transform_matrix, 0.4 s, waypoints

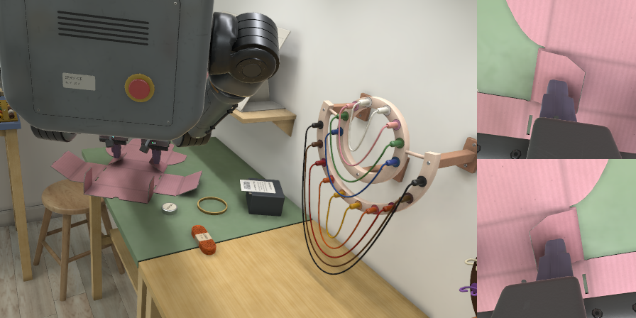R 638 -34 45, 34 -5 -94, -15 -99 0, 0. L 659 115 45, 34 -5 -94, -14 -99 0, 0. Base. Camera -748 -139 722, 90 -13 -42, -8 -99 13
right matrix: 0.929 -0.148 0.340 0.638 -0.140 -0.989 -0.049 -0.034 0.344 -0.002 -0.939 0.045; gripper: 0.000
left matrix: 0.931 -0.143 0.335 0.659 -0.135 -0.990 -0.047 0.115 0.338 -0.002 -0.941 0.045; gripper: 0.000
base: 0.000 0.000 0.000

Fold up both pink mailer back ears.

right matrix: 0.928 -0.148 0.341 0.634 -0.140 -0.989 -0.049 -0.057 0.344 -0.002 -0.939 0.096
left matrix: 0.931 -0.142 0.335 0.662 -0.134 -0.990 -0.047 0.137 0.338 -0.001 -0.941 0.096
